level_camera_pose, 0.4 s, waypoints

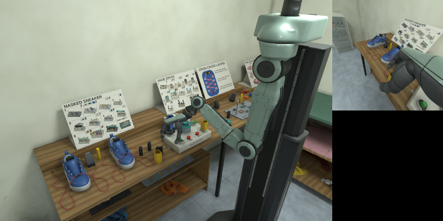R 13 736 1029, -16 91 -39, -94 -2 35, 36, tips 19 18 149, 19 94 150, 8 53 89, -13 49 80. Base. Camera 952, -1 47 88, 100 1 0
R503684507484591461406498535036t500500500i500500500m500500500r500500500 B500500500

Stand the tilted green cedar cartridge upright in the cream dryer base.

R504684508484591461406498535036t500499500i500501500 B500500439
